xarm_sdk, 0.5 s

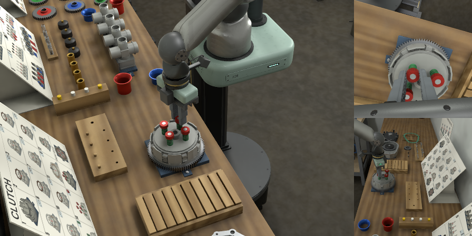R 352 -293 109, 0 0 -100, 94 34 0, 21. Base. Camera 1284 -608 1024, -69 23 -68, 36 93 -5
arm.set_servo_cartesian([351.6, -293.4, 109.2, 179.8, -0.2, 109.6])
arm.set_gripper_position(159)
base.move(0.0, 0.0, 0.0)

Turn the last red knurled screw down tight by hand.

arm.set_servo_cartesian([350.7, -294.0, 109.3, 179.8, -0.1, 112.0])
arm.set_gripper_position(237)
base.move(0.2, 0.0, 0.0)
